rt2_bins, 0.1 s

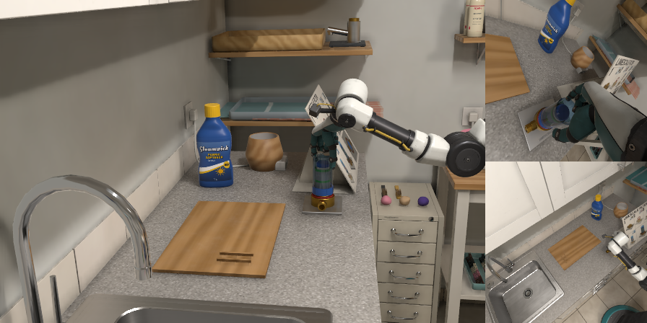R 580 -341 140, 0 1 -100, 48 -88 -1, 45, tips 16 6 124, 15 88 126, 6 44 74, -10 40 63, -21 39 57. Base. Camera 740 1132 603, 4 -95 -30, -100 -3 -4

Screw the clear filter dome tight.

0 128 128 128 129 128 170 137 128 128 128 128 128 128 128 128 128 128 128 128 128 128 129 128 128 128
